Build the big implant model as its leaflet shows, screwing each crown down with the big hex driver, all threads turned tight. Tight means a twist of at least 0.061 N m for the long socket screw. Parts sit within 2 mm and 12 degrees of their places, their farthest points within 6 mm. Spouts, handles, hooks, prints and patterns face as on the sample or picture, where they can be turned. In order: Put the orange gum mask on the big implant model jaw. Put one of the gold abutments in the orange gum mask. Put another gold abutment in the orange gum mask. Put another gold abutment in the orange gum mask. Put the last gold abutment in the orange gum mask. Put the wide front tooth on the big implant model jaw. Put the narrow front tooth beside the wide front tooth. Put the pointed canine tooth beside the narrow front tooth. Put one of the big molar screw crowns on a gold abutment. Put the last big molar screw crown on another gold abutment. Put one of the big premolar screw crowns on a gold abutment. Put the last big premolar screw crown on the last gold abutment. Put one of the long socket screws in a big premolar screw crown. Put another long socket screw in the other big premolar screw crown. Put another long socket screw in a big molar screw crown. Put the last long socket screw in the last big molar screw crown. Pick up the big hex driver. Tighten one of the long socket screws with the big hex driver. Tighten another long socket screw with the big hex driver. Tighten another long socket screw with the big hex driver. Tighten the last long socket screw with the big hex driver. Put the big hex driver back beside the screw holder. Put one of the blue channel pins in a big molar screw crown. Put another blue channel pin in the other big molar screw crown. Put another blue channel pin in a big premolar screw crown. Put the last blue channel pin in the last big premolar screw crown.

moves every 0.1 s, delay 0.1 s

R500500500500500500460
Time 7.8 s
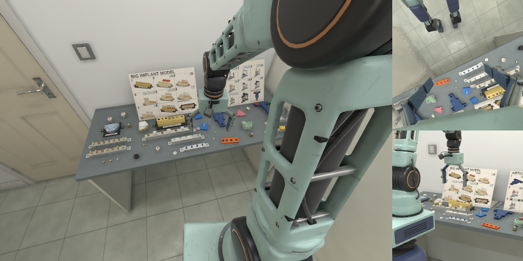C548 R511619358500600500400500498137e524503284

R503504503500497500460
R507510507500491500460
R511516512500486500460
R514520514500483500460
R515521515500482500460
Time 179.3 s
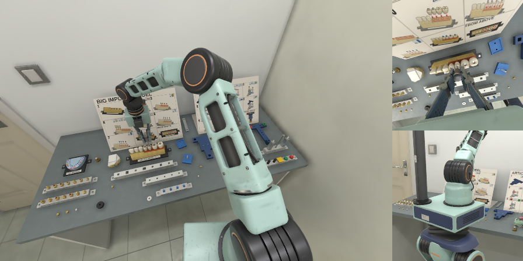C548 R435650373500600499597501525016e503543332

R500502499
R500503499
R500504500
hold
R500502500
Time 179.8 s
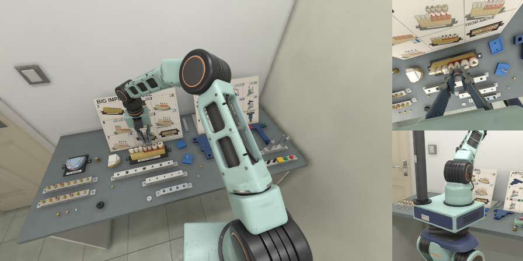C548 R435651373500600499597500525016e502544332

hold
hold
R500501500500512500500
R500501500500526500500
R499501500500540500500
R499501500500549499500
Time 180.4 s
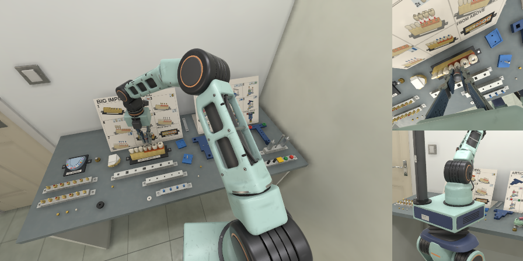C548 R435651373500600499600500490016e500543331

R499501500500554499500
R499501500500555499500
R499501500500554499500
R499501501500554499500
R499501501500554499500
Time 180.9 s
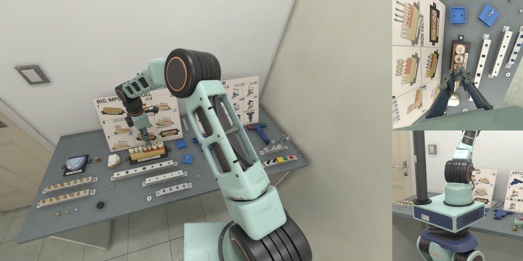C548 R434651374500600499544499410016e494540325

R500501501500555500500
R500501501501555500500
R500501501501554499500
R500501501500554499500
R500501501500554499500
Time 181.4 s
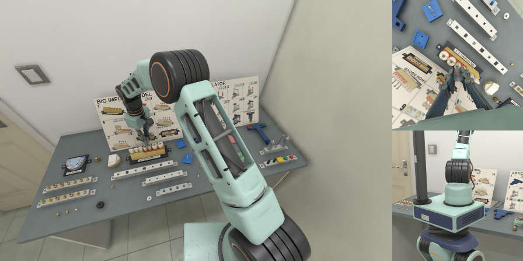C548 R434651374500600499446499416016e487538320

R500501500500554499500
R501501500501554499500
R501501500501555500500
R501501500500555500500
R501501500500554499500
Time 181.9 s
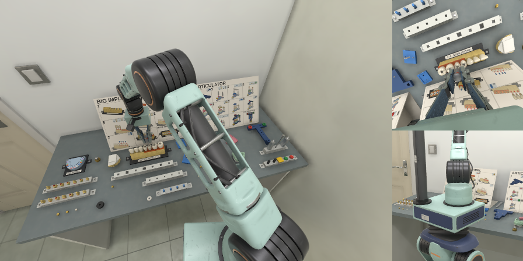C548 R435651374500600499400500503016e481537315

R500501500500554499500
R500501499501554499500
R500501499501554499500
R500501499500554499500
R500501499500554500500
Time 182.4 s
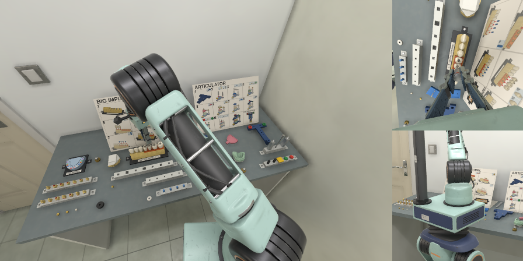C548 R435651374500600499450501586016e474539309

R500501499500555500500
R500501499501553499500
R500501499500544499500
R500500500500532500500
R500499500500516500500
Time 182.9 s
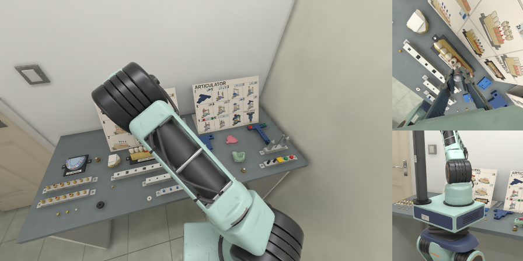C548 R435651373500600499533501594016e469540305

R500497500500502500500
R500496500500497500500
R500495500500494500500
R500498500500485500500
R500499501500474500500
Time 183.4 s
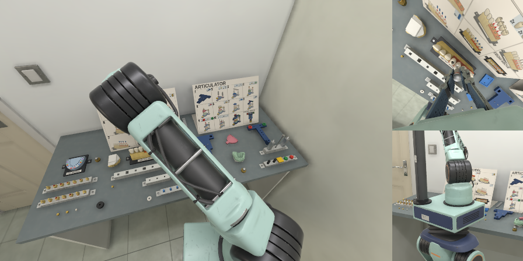C548 R435650373500600499525501597016e470539305

R501500501500461500500
R500500501500451500500
R500499501499447501500
R499499501499447501500
R500500500500446501500
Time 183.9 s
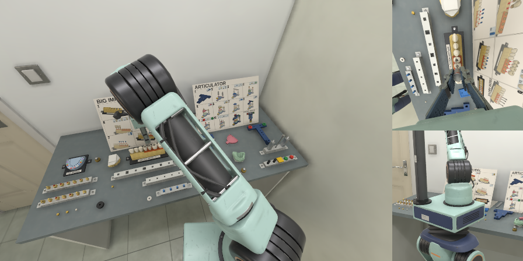C548 R435650374500600499441501581016e476538310

R500500500500447500500e508498507
R500500500500447500500
R499500500499447500500
R499500501499446500500
R499499500500447501500
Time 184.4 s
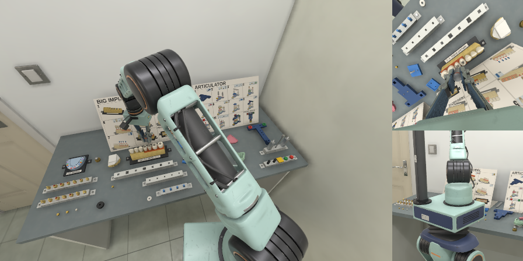C548 R434650374501600499400501494016e481537315

R500500499500446501500
R500500500500446501500
R499500500499446500500
R499500500500446500500
R500500499500446500500
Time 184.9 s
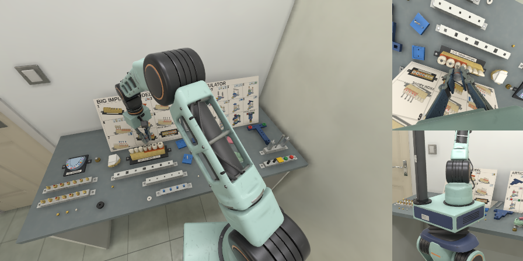C548 R434650374500600499453500412016e488537320

R500500499500447500500
R500500500500447501500
R500500499499446501500
R500500499499447500500
R500500500500447500500
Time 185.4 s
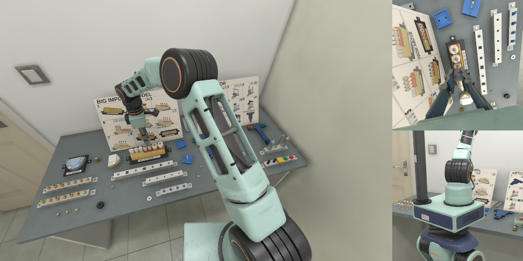C548 R434650374500600499549499413016e494539325

R500500499500446501500
R501500499500447501500
R501499500500447501500
R501500500500448500500
R501500500500456500500
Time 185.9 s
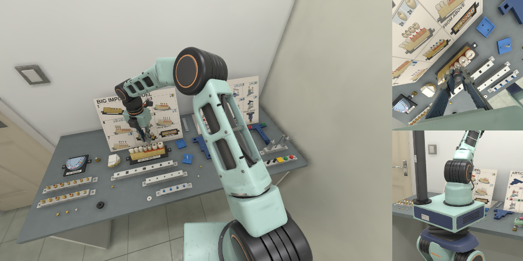C548 R435650373500600499600500495016e500542330

R500500500500468501500
R500500500500482501500
R500500499500494500500
hold
R500500500
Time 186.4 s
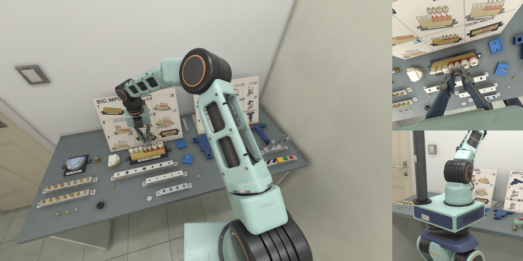C548 R435650373500600499597500525016e502543332

hold
R500501500
R501502499
R501503499500499500500
R500504500
hold
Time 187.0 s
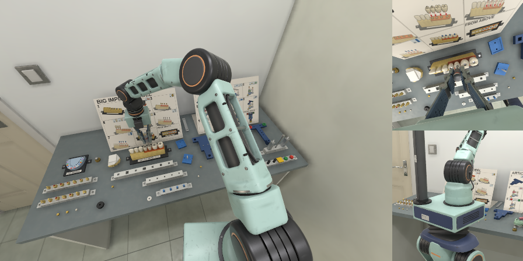C548 R435651373500600499597500526016e502544332

hold
hold
R500501500500513500500
R500501500500527499500
R499501500500540499500
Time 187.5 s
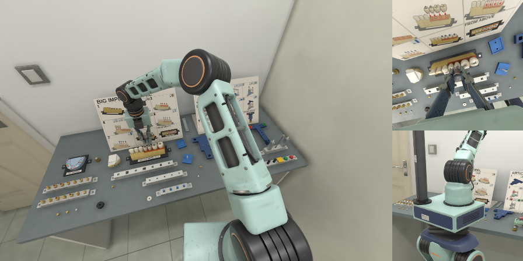C548 R435652373500600499599500513016e501543331

R499501500500549499500
R499501500500554500500
R499501500500554500500
R499501500500554499500
R499501501500555499500
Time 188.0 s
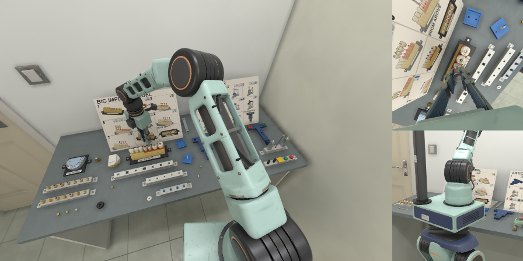C548 R434652373500600499569500428016e495540326

R499501501500555499500
R500501501500554499500
R500501501500555499500
R500501501501554500500
R500501501501554499500
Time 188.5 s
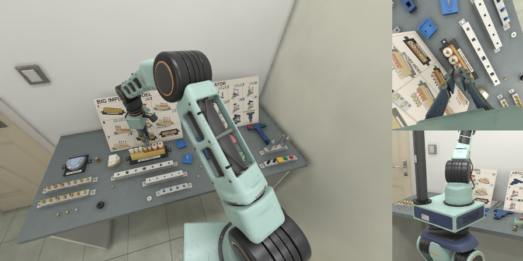C548 R434652374500600499474499403016e488538321

R500501501500555499500
R501501501500554499500
R501501500501554500500
R501501500501554499500
R501501500500554499500
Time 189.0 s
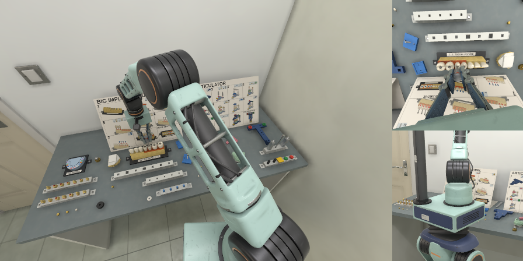C548 R434652374500600499404499472016e482538316

R501501500500554499500
R501501500501554499500
R501501500501555499500
R501501500501554499500
R501501499500555499500
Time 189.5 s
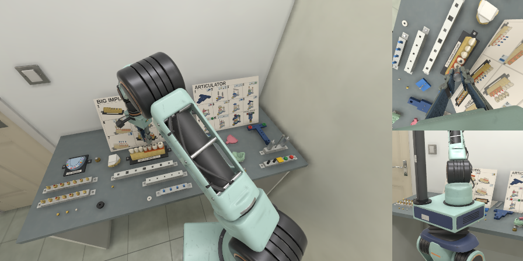C548 R435652374500600499426500568016e475538310

R500501499500554499500
R500501499501555499500
R500501499501553499500
R500501499500544499500
R500500500500532499500
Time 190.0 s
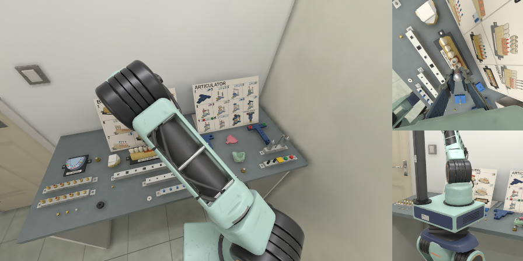C548 R435652374500600499517501599016e469540305

R500499500500516500500
R500497500500502500500
R500496500500496500500
R500496500500494500500
R500497500500485500500
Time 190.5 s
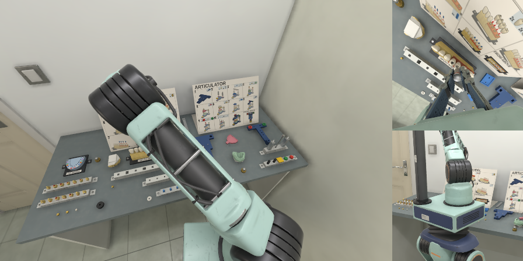C548 R435651373500600499533501594016e469540305

R500499501500474500500
R500500501500461500500
R500500500500451500500
R500499500499447501500
R500499501499446501500
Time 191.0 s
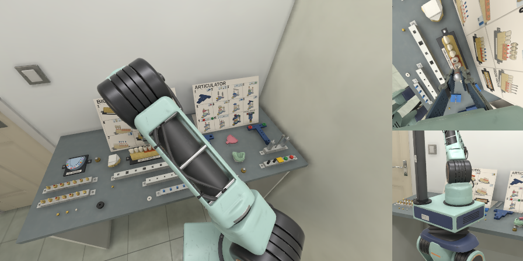C548 R435650374501600500468501595016e474538308

R500500501499447501500
R499500500500446500500
R499500500500446500500
R500500500500446500500e509499508
R500500501499446501500
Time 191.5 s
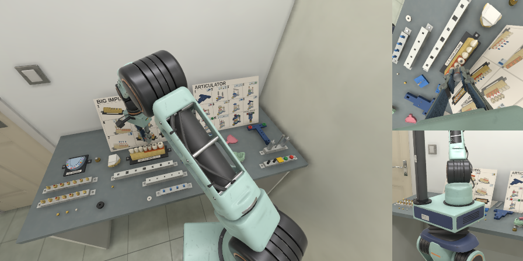C548 R435650374501600499403501524016e480537313

R499500500499446501500
R499500500500446501500
R499500500500447500500
R499499500500447500500
R500500500499447500500
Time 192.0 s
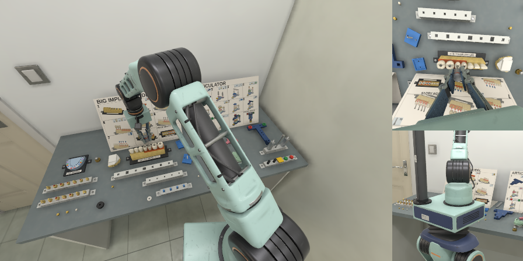C548 R434650374500600499428500430016e486537319

R501500499499446500500
R500500499500447501500
R500500499500447501500
R500500499500446500500
R500500499500446500500
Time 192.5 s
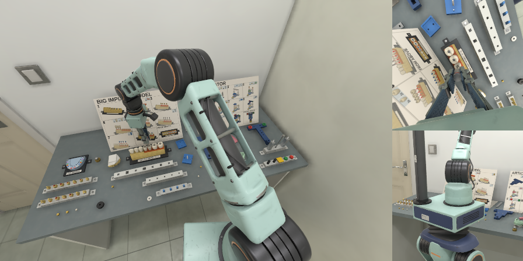C548 R434650374500600499521499402016e493539324

R500500499500446501500
R501500500499447501500
R501500500499446500500
R500500500500446500500
R500499500500448501500
